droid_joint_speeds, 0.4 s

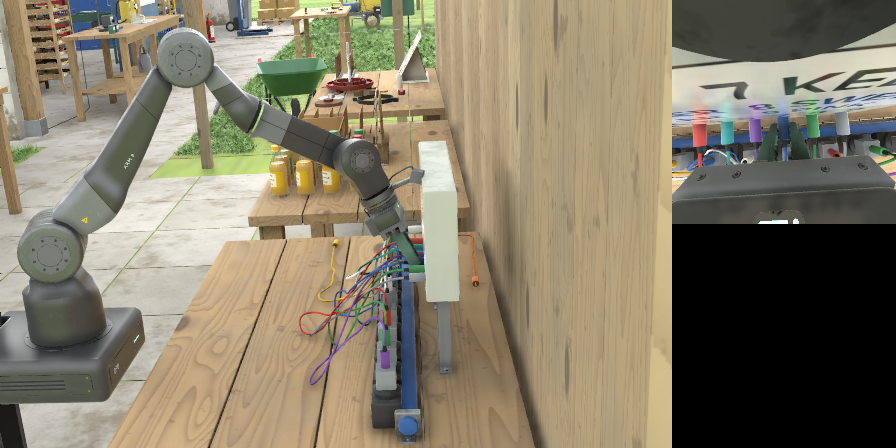R joints -15 48 72 -11 36 22, 735 88 199, 44 0 -90, 0 -100 0, 14. Torso joints 503. Base. Camera 742 -1509 794, -9 95 -31, 100 7 -7

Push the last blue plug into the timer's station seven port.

[0.00, 0.00, 0.00, 0.01, 0.00, -0.01, 0.74, 0.000, 0.000, 0.000, 0.000]
